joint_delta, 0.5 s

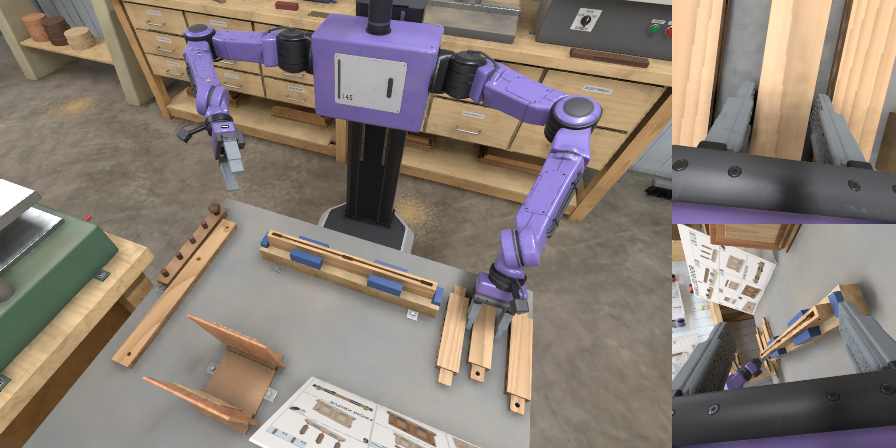R joints 96 90 82 131 75 30 75, 520 -226 204, 70 54 -45, -20 -46 -86, 94. L joints 96 63 65 84 71 56 6, 625 410 19, 43 -2 -90, -6 -100 0, 52. Torso joints 690. Base. Camera 1009 187 752, -60 -20 -78, -30 95 -1

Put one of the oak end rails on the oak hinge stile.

R500500500500500500500501 L508504499506498507487483 B500500500
